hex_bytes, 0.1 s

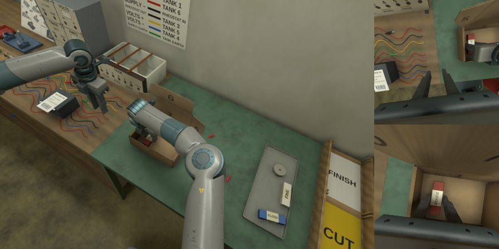R -97 804 515, 10 98 18, 87 0 -50, 40. L -304 644 544, 0 100 1, 88 0 -47, 36. Base. Camera 1687, 8 80 60, 100 -10 0

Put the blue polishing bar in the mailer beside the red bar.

800800800800800800AF0800800800800800800B7A800800800
